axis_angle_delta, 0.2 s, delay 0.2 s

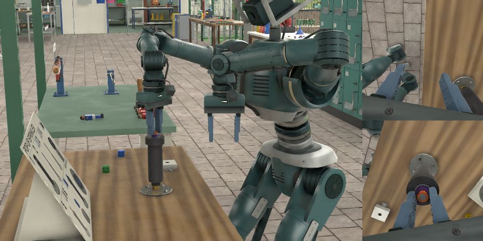R 471 -10 196, -1 -1 -100, 94 34 -1, 23. L 361 200 202, 1 0 -100, 85 -52 1, 60. Base. Camera 1274 1575 608, -48 -85 -21, -87 49 -1

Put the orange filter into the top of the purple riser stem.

right position: 0.0 0.0 0.5; rotation: 0.41 0.80 0.43 0.1; gripper: 3.2
left position: 0.0 0.0 0.0; rotation: -0.79 -0.62 0.02 0.1
base: 0.0 0.0 0.0
